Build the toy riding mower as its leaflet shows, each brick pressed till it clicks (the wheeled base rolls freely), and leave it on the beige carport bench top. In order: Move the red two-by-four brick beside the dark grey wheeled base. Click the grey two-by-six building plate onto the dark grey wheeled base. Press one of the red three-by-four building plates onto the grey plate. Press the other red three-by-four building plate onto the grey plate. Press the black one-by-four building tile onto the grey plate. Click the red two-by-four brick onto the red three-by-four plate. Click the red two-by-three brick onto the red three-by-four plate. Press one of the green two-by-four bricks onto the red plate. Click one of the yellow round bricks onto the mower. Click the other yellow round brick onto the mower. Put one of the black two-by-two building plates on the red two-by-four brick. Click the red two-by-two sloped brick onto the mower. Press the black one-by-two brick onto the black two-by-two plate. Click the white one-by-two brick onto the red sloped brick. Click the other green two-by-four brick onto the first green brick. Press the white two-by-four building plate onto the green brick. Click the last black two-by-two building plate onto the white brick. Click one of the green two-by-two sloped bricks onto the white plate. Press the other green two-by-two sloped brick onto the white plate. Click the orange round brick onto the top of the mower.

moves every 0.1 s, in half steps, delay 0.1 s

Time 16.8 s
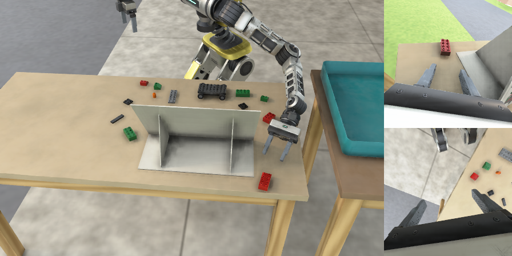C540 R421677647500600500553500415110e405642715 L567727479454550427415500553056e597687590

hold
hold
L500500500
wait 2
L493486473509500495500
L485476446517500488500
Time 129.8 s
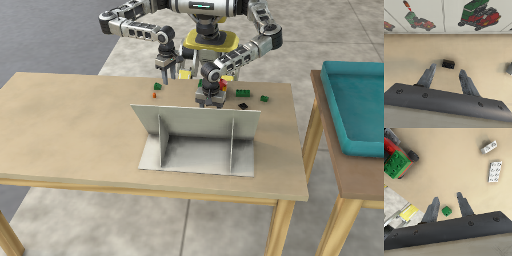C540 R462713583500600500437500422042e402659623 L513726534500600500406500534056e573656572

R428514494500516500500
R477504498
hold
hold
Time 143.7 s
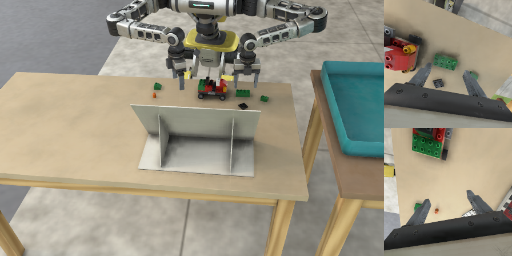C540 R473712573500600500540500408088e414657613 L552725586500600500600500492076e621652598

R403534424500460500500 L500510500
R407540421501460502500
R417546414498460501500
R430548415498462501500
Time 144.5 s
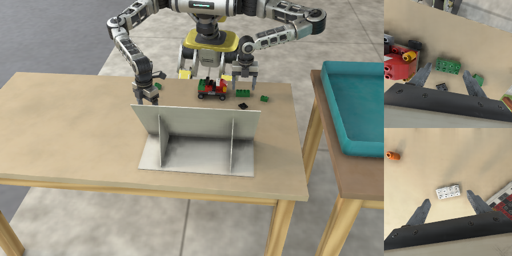C540 R448726549500600500573500432088e415662612 L552726586500600500600500491076e621653598

R502500499500500500500
hold
L500504500
L500516500
L499526498
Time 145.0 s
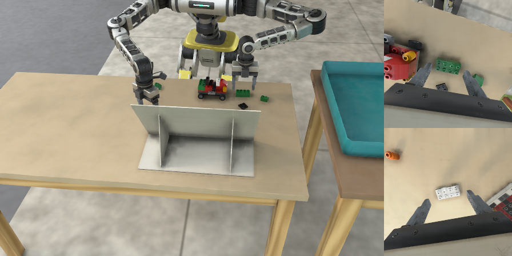C540 R448726548500600500573500432088e416662612 L552727586500600500600500492076e621653598

L499528498
L500526500
L500518500
L500510500500502500460
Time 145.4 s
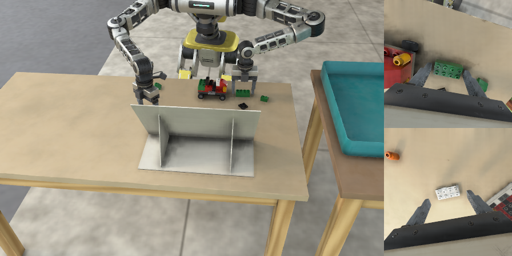C540 R448726548500600500573500432088e416662612 L552733586500600500600500492076e619655597

L500504500500502500460
L500502500500500500460
L500500500500500500490
L500492500500500500490
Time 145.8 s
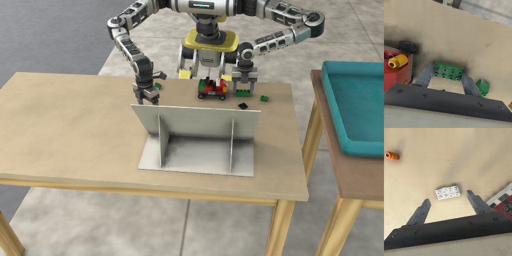C540 R448726548500600500573500432088e416662612 L552733586500600500600500491062e619655597

L498452501500500500490
L494408502500494500500
L478400504499468498500
L456412505499442498500e464462464
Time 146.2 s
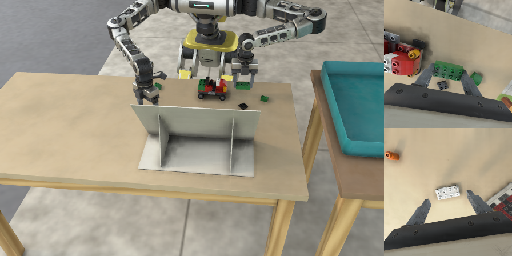C540 R448726549500600500573500432088e416662612 L551720586499600500600501496062e621652598

L432430508500426500500
L418444509502420499500
L409460509502420499500
L406474510500418500500
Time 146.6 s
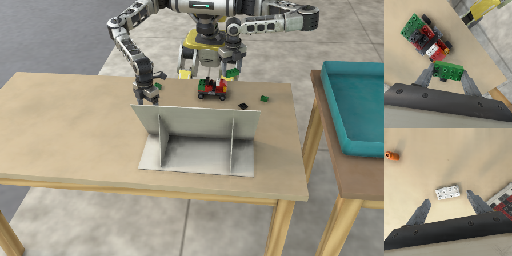C540 R448726548500600500573500432088e416662612 L532705588501600500583499556062e604644584

L402488511498418501500e396478449
L402502511499418502500e394482460
L406522510499418502500
R500502500 L416538510501424502500
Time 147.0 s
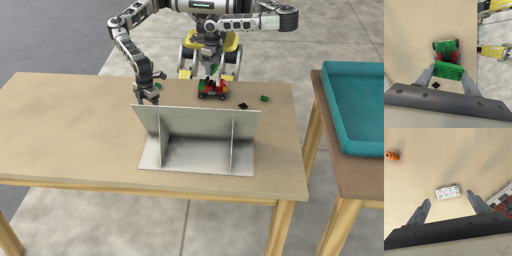C540 R448726548500600500573500432088e416662612 L511705591500600500535500594062e580641574

L450532505500452500500
L484518502
L500508500
hold
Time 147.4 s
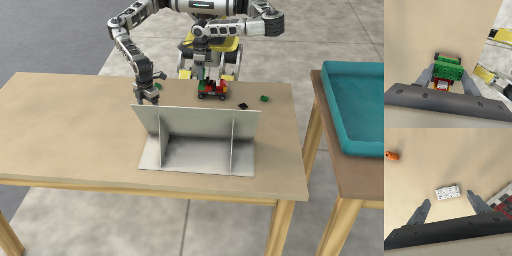C540 R448726548500600500573500432088e416662612 L504710591500600500515500599062e573643572

hold
L502500499
hold
hold
hold
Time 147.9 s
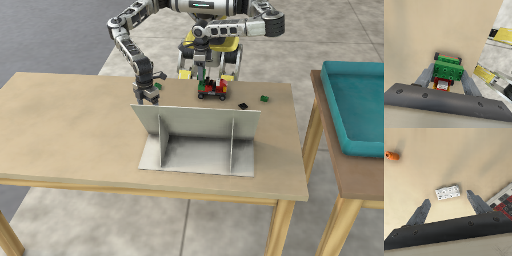C540 R448726548500600500573500432088e416662612 L505710591500600500515500599062e573643573

R501516502 L499512498
R502530501 L501524498
R502536501 L501530498
R500530500 L499528498
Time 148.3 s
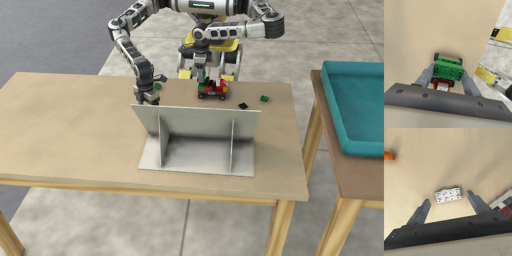C540 R448731549500600500573500432088e416665612 L505714591500600500515500599062e573645572

R500520500 L502520499
R500510500 L506512498
L504506499
L500504500
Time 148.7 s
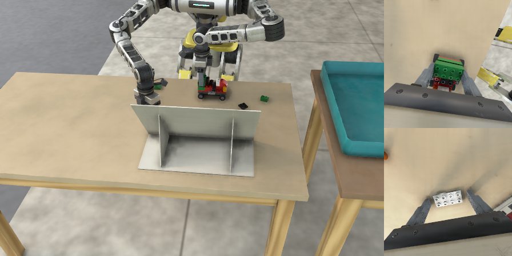C540 R448734549500600500573500432088e417666612 L506718591500600500515500599062e573647572

L501504502
L501506504
L501506504
L501508502
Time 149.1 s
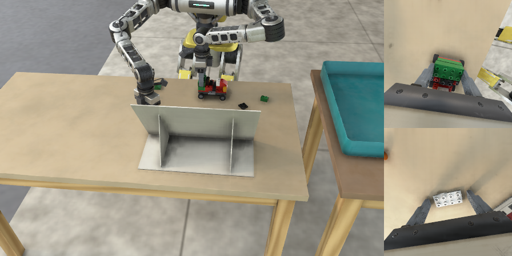C540 R448734549500600500573500432088e417666612 L505718591500600500515500599062e573648572

L502520501500502500500
L502532501
L504534501
hold
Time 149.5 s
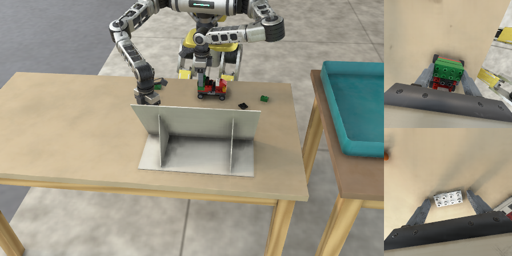C540 R448734549500600500573500432088e417666612 L505718591499600500515500599062e573648572

hold
hold
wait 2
R499500496
hold
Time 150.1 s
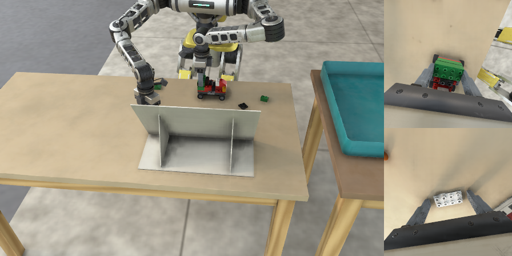C540 R448734549500600500573500432088e417666612 L505718591499600500515500599062e573648572

hold
hold
L506514500
L506498500
L504496501
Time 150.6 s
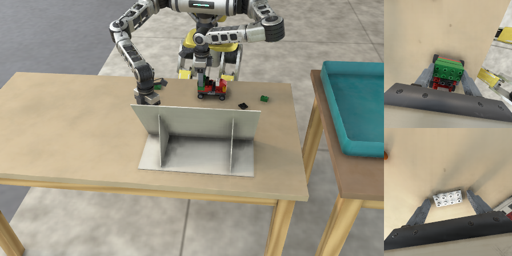C540 R448734549500600500573500432088e417666612 L505718591499600500515500599062e573648572

L501496502
L500498500
hold
hold
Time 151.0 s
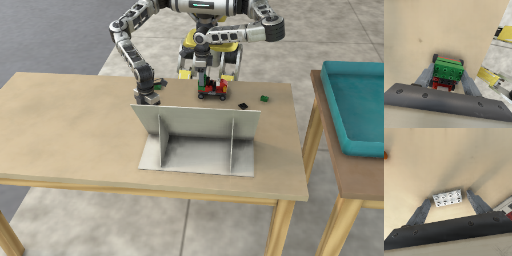C540 R448734549500600500573500432088e417666612 L506717591500600500516500599062e574647572

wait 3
L500502500
L500504500
hold
L500504500
L500504500
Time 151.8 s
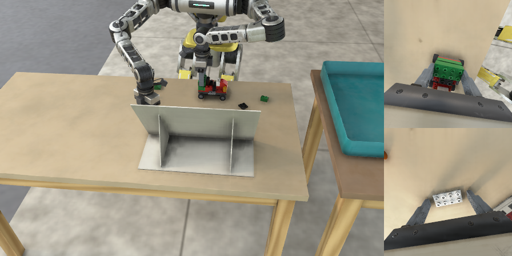C540 R448734549500600500573500432088e417666612 L506718591500600500515500599062e574648572

L500506500
L500508500
L502520499
L502532499
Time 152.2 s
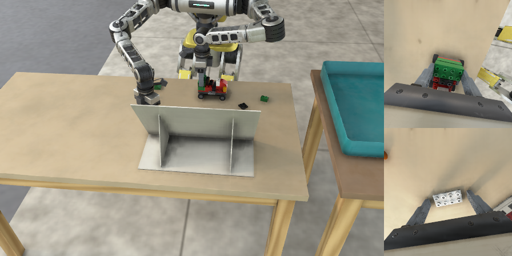C540 R448734549500600500573500432088e417666612 L505718591499600500516500599062e574648572

L502530499
hold
hold
L506526498
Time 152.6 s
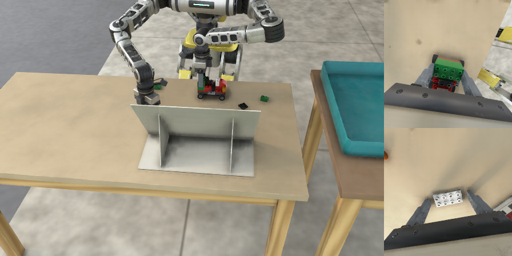C540 R448734549500600500573500432088e417666612 L505719591499600500515501599062e573649572

hold
hold
L506514498e500500500
R501502498500500500460 L506504498501500498514e498490501
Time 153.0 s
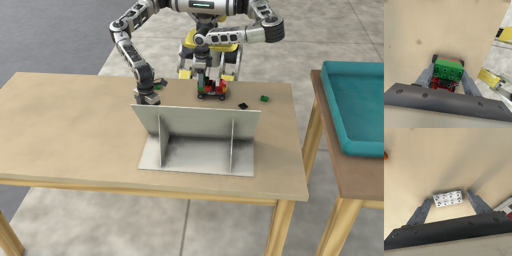C540 R448734549500600500573500432088e417666612 L505719591499600500516500599062e573648572

R499500498500500500460 L504500499499500498512e500496500
R500498500500500500460 L500500500500500500500
R500498500500500500490
R500500500500500500490 L502492499
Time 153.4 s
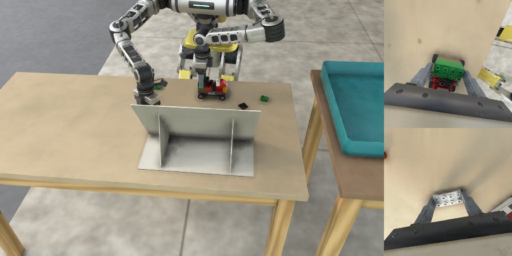C540 R448734549500600500573500432063e417666612 L506719591500600500515500599074e574648572

R500502500500500500490 L513454493500494500500
R502494501 L531416484500488500500
R513454509500508500500 L563428465500476500500
R528414521500518500500 L592464447500466500482
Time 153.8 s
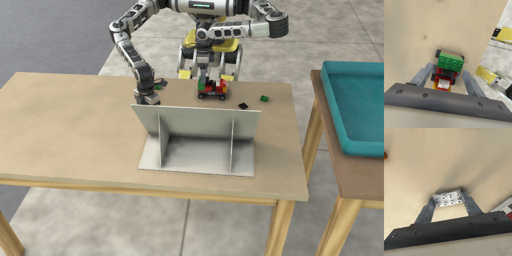C540 R449733549500600500573500431063e416664612 L510707588499600500509500600074e584641575

R556414541500530500500 L608494438500462500500e614498547
R577434558502542499500 L610516438499462498500
R590450567502548499500 L604538440499462498500
R595462572502548499500 L597558444502460499500
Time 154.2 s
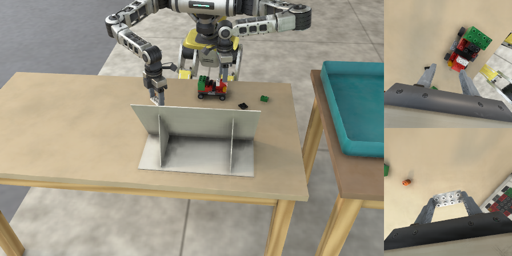C540 R462715559500600500553500415063e414658613 L534707575499600500480500598056e607644586

R600472573502548499500 L584578451500460500500
R600478575500548500500 L570588461499464498500
R600486575500546500500 L539566477499478498500
R600492575502548499500 L513534493
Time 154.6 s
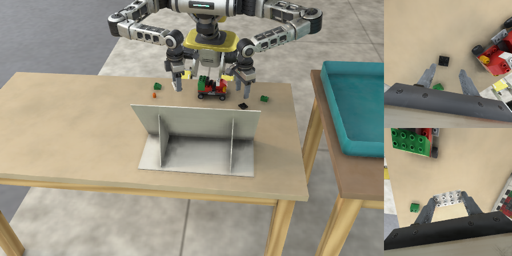C540 R484709575500600499519499402063e421657608 L551724566500600501454499589056e615651592

R600500575502548499500
R593508571500544500500
R557512543500528500500
R518512514
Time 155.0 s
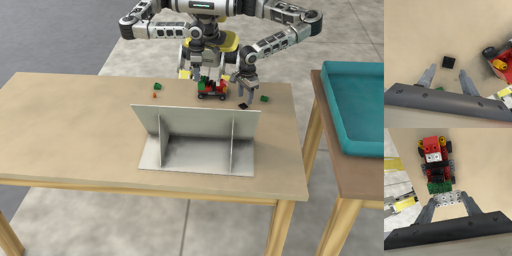C540 R502709589499600500489500401063e432658604 L551726565500600500453500588056e615652592

R500508500
hold
hold
hold
hold
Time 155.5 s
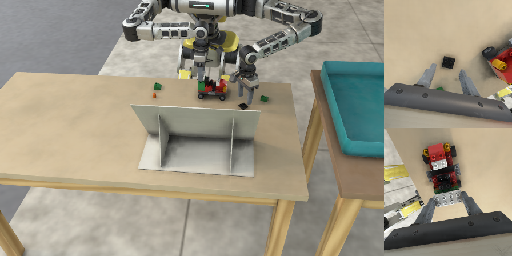C540 R505711591500600500485500401063e434659603 L551726565500600500453500588056e615652592

hold
hold
hold
hold
R501500502
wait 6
R500510500 L499516498
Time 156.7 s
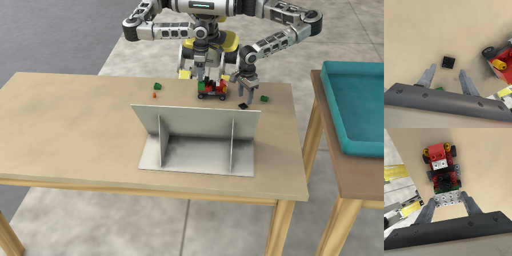C540 R505711591500600500485500401063e434659603 L551726565500600500453500588056e615652592

R499520498 L499532498
R501516498 L498536499e492506492
R502506499 L498530499
R504502499 L500520500
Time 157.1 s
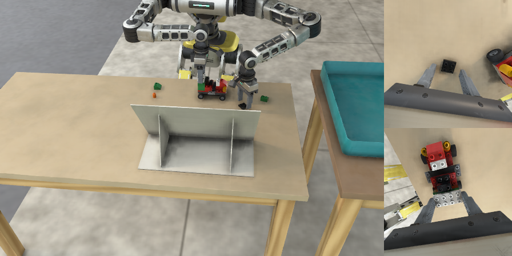C540 R505714591500600500485500401063e434660603 L551733565500600500453500588056e614653591

R504502499 L500510500
L500504500
R501502502
R501504502
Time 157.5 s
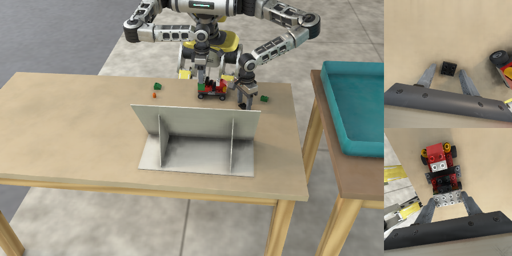C540 R505714591500600500485500401063e435661603 L551734565500600500453500588056e613654591

R501506504
hold
R500506500500500500500
R500510500
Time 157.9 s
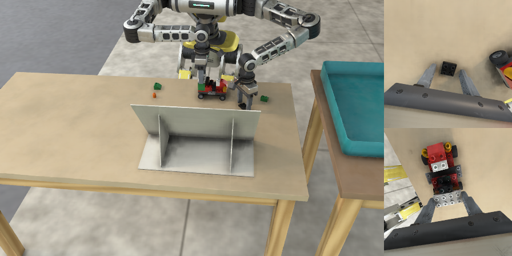C540 R506715591500600500485500401063e435661603 L551734565500600500453500588056e613654591

R498516501
R498518501
hold
hold
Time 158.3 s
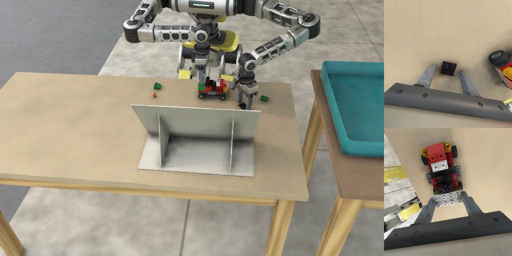C540 R506715591500600499485499401063e434661603 L551734565500600500453500588056e613654591

hold
hold
R496526499
R496534501
hold
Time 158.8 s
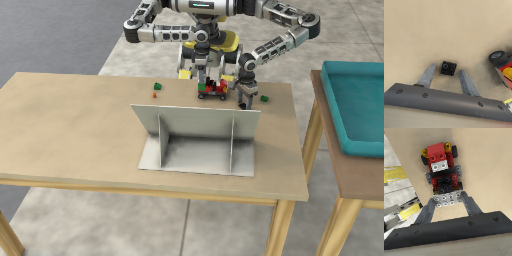C540 R506715591500600499485499401063e434661603 L551734565500600500453500588056e613654591

R496530501
hold
hold
hold
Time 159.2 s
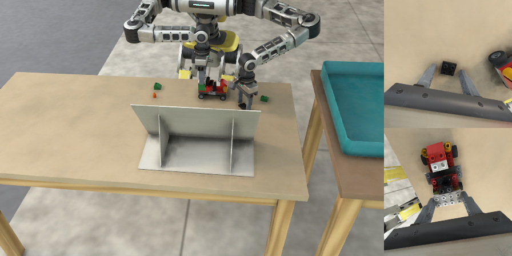C540 R506715591500600500485500401063e435661603 L551734565500600500453500588056e613654591

R496516499
R496504499501500502514 L499500498500500500460
R498502501500500500511 L499498498500500500460
R498502501 L502498499500500500460
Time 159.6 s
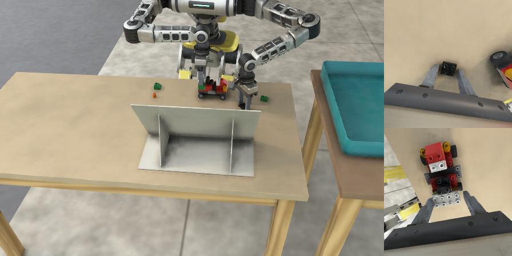C540 R506715591500600500485500401077e434661603 L551735565500600500453500588031e613654591

L500500500500500500490
R498492501500506500500 L500502500500500500490
R490460503500532500500 L500502500500500500490
R479426506500562500500
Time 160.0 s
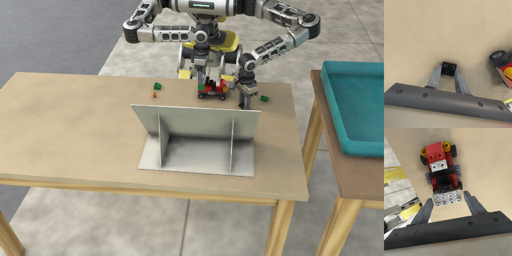C540 R505712592500600500474500403074e433660603 L551734565500600500453500588031e613654591

R465416509500580500500 L500500500
R455424510500588500482 L499492502500504500500
R443436513500592500500 L486456510500516500500
R434446517502592501500e440450530 L473418522500528500500e501488502
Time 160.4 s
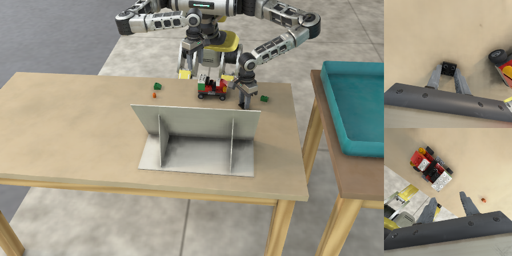C540 R495695594500600499421500438056e424652606 L550730566500600500458500591031e614653591

R425460520502592501500e430446541 L458410536500536500500e485464490
R420478519500592500500e426466550 L445422550500542500500
R416500520500592500500 L430438558500544500500
R417520522502592501500 L422454564502544499500
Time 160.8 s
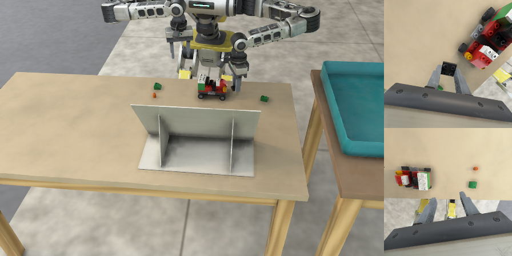C540 R477690598500600499400500504056e408644617 L538713576500600499487501599031e608645587

R423538520502590501500 L419476569502544499500
R430552516500590500500 L422496566502542499500
R440562514500592500500 L453506541500526500500
R448570514500592500500 L485510514
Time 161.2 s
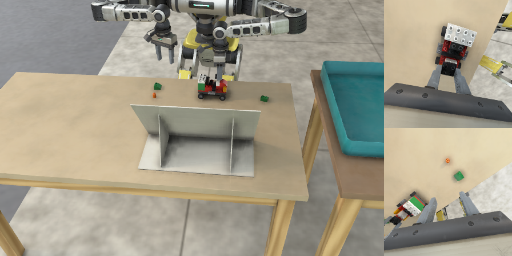C540 R463699601501600500420501560056e398648627 L523710588501600500514500599031e595644579

R456576512501590502500
R461580510501592502500
R467584509500592500500
R475580507500584500500
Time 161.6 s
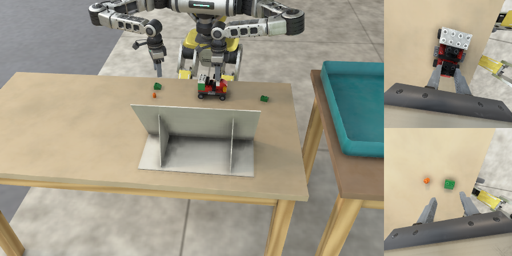C540 R453718604500600500487500599056e390659640 L523711589500600500515500599031e593644578

R486556504500552500500
R496528501
R499510498
R500504500501500502500
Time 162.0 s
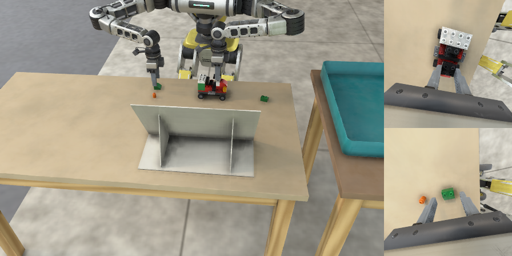C540 R451726604500600500510500600056e390663642 L523711589500600500515500599031e593644578

hold
R500500500500500500500
hold
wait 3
R502512501 L496508499
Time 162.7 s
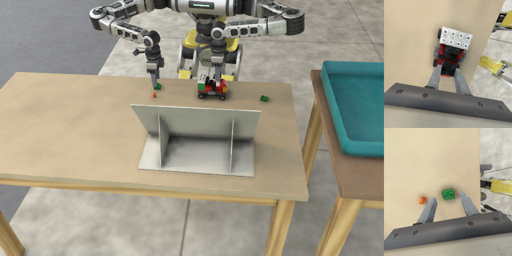C540 R451726604500600500510500599056e390663641 L523711589500600500515500599031e593644578

R502524501 L491516498
R502528499 L495516497500502500500
R502524499 L501510498
R500516500 L504506501
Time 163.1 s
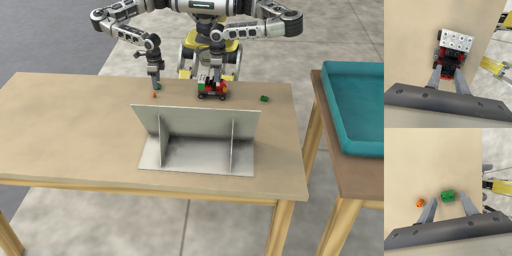C540 R452731605500600500510500599056e390665641 L522714588500600500516500599031e592645577

R498510501 L503506503
hold
L501506502
L500512500
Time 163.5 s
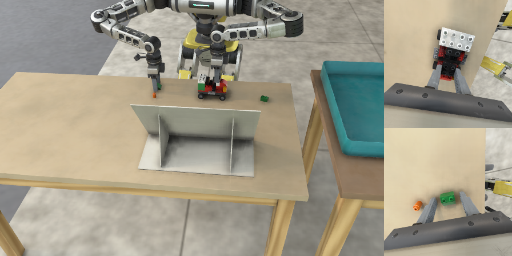C540 R452733605500600500510500599056e391666641 L522714588500600499516501599031e592646577

L501518502
hold
L502518501
hold
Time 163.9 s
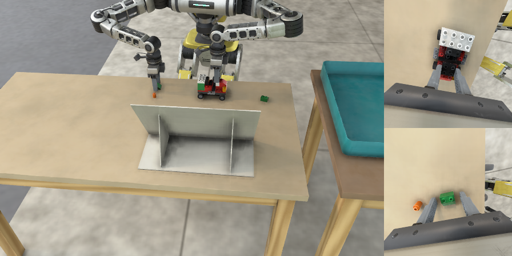C540 R452733605500600500510500599056e391666641 L522714588500600500516500599031e592646577

hold
hold
L502506501
L502498501
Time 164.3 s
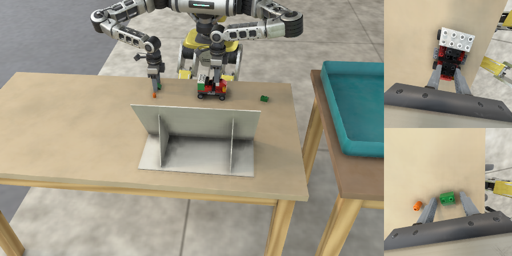C540 R452733605500600500510500599056e391666641 L522714588500600500516500599031e592646577

L502496501
L500496500
hold
hold
